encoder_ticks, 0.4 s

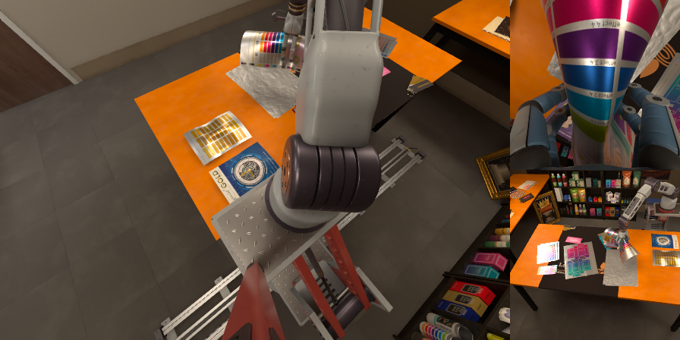R joints 39 54 74 0 52 13, 746 -437 227, 0 0 -100, 62 -79 0, 59, tips 18 -38 147, 18 36 147, -18 35 146, -18 -37 147. Torso joints 527. Base. Camera 190 156 725, 32 -23 -92, -59 -81 0
2495,2662,2884,2047,2644,2193,59,18,-38,147,18,36,147,-18,35,146,-18,-37,147,527,0,0,2048

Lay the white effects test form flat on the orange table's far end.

2396,2640,2931,2048,2618,2169,56,18,-38,147,18,34,147,-18,33,146,-18,-35,147,527,0,0,2048
